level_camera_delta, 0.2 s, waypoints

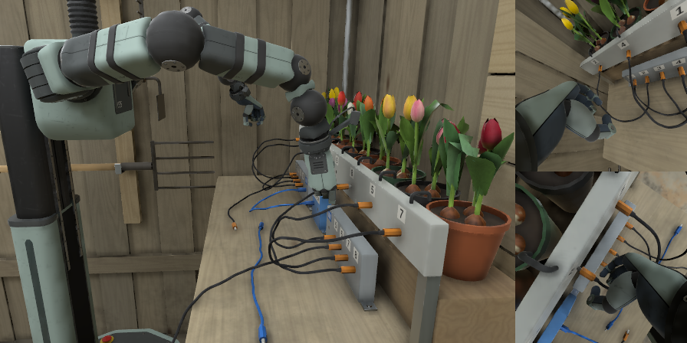R 163 240 748, 31 63 71, -2 75 -66, 11, tips 14 23 90, 14 56 91, 5 36 60, -8 34 53. L -13 166 1223, 0 100 0, -73 0 -68, 12, tips 14 -22 90, 14 -57 91, 6 -37 63, -8 -34 55. Base. Camera 1198, 0 26 97, 100 1 0

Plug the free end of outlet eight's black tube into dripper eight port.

R500500500500500500499t500500500i500500500m500500501r500500501 L500500500500500500501t500500500i500499500m500500500r500500500 B500500500
